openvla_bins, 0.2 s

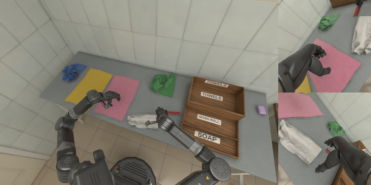R 138 186 950, 7 53 85, -8 -84 53, 96, tips 15 -11 123, 21 102 125, 4 104 125, -13 103 122, -27 98 106. L -185 76 1022, 7 54 84, -71 62 -33, 50, tips 15 -14 124, 21 -79 125, 4 -79 125, -12 -80 121, -27 -81 110. Base. Camera 1010, -7 -53 -84

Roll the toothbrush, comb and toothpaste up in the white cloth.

129 129 128 128 128 129 244 128 133 129 128 125 129 128 125 128 128 124 128 128 126 129 132 132 127 128 128 128 133 128 128 128 128 128 128 128 128 128 128 128 128 128 128 128 128 128 128
